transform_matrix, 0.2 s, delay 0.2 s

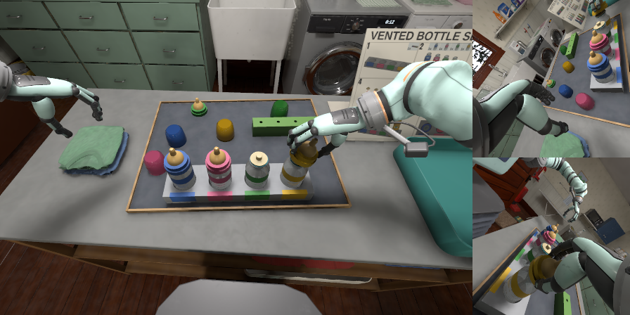R 417 -123 161, 1 26 -97, 1 97 26, 44, tips 12 11 104, 18 67 105, 3 68 105. L 420 324 215, 0 0 -100, -82 58 0, 46, tips 12 -10 105, 18 -68 105, 3 -69 105. Base. Head 3 45. Camera 152 4 492, 59 4 -81, 6 -100 -1
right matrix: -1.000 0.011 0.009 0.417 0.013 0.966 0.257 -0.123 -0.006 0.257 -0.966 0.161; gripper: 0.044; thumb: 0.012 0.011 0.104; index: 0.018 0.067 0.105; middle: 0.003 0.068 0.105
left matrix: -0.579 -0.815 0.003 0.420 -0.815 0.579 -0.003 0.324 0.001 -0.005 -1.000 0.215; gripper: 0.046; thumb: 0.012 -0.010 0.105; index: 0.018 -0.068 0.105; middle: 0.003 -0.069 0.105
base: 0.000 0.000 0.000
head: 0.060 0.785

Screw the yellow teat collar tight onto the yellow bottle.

right matrix: -1.000 0.011 0.007 0.417 0.012 0.964 0.267 -0.121 -0.004 0.267 -0.964 0.151; gripper: 0.029; thumb: 0.013 0.027 0.102; index: 0.017 0.056 0.103; middle: 0.004 0.063 0.104
left matrix: -0.579 -0.815 0.003 0.421 -0.815 0.579 -0.004 0.325 0.002 -0.004 -1.000 0.214; thumb: 0.013 -0.009 0.105; index: 0.017 -0.068 0.105; middle: 0.003 -0.070 0.105
